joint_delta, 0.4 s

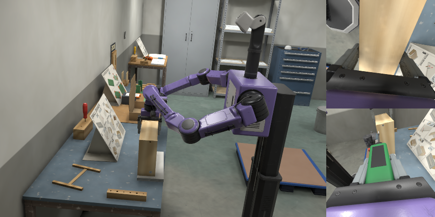R joints 75 64 72 55 139 113 -158, 500 -375 205, 0 97 -23, 100 0 0, 46. L joints 63 10 118 79 9 133 101, 530 5 208, 0 0 -100, 100 4 0, 94. Torso joints 826. Base. Camera 436 1530 878, 2 -94 -33, -100 -4 7

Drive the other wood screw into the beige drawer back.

R500501500502501500500490 L498503501506499499501457 B500500500
